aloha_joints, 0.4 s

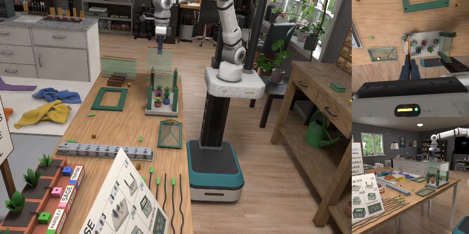R joints 52 23 80 0 77 39, 406 -442 330, 0 0 -100, -100 2 0, 3. Torso joints 534. Base. Camera 1712 -427 733, -86 6 -50, 2 100 8
[0.906, 0.401, 1.392, -0.002, 1.346, 0.687, 0.03, 0.534, 0.000, 0.000, 0.000]

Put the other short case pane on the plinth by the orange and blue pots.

[0.834, 0.408, 1.454, 0.004, 1.277, 0.755, 0.00, 0.534, 0.000, 0.000, 0.000]
